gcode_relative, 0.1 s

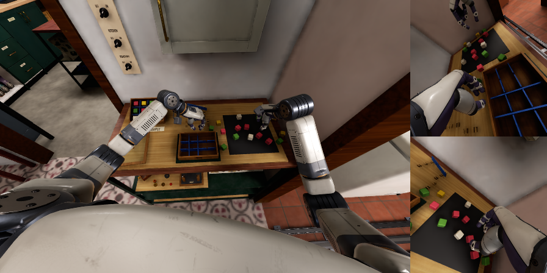R 588 -155 154, 0 0 -100, 97 24 0, 21, tips 15 21 124, 16 72 125, 6 44 75, -10 40 66, -21 39 59. L 561 145 85, 0 -1 -100, -44 90 -1, 14, tips 15 -32 124, 24 -61 126, 6 -61 126, -10 -40 65, -22 -40 59. Base. Camera 122 14 643, 57 11 -81, 20 -98 0

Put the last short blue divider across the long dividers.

T1 G91 G1 X0.0 Y0.0 Z0.0 A0.0 B0.0 C0.0 S21.0
T2 G91 G1 X22.9 Y5.9 Z-0.1 A-0.4 B-0.4 C5.5 S12.6
T2 M100 (thumb) 0.3 -0.9 0.4
T2 M100 (index) 0.0 1.1 -0.7
T2 M100 (little) -0.1 1.1 1.0
